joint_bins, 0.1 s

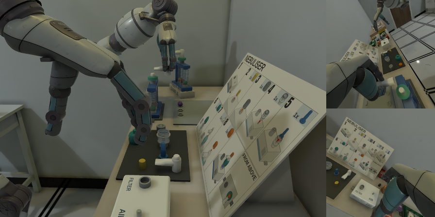R joints 62 56 -31 128 -134 91 -132, 640 -266 1027, 0 0 -100, 100 0 0, 119, tips 21 -14 152, 30 130 154, 6 130 155. L joints 63 41 -14 95 81 -99 -47, 708 318 1007, 1 1 -100, -26 97 0, 15, tips 22 -41 153, 30 -74 154, 6 -78 154. Torso joints 472. Base. Camera 774 -576 1187, -8 92 -38, 100 8 -2

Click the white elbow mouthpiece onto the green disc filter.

128 128 128 128 128 128 128 255 128 128 128 128 128 128 128 128 128 122 133 133 136 133 128 131 1 128 128 128 128 128 128 128 128 128 128 128 128 128
